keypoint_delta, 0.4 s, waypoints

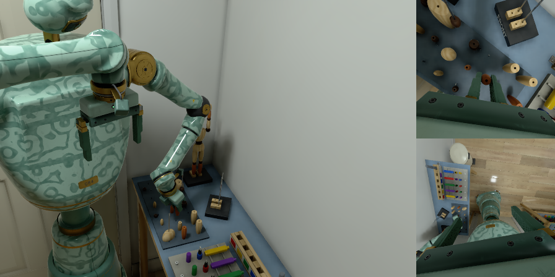R -176 435 671, 0 100 0, -74 1 -67, 110. L -51 999 1111, 26 93 27, 73 -1 -68, 19. Base. Camera 1080, 4 51 86, 100 -7 0

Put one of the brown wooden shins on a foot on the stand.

R500500500 L543413574504500470548500455 B500500500
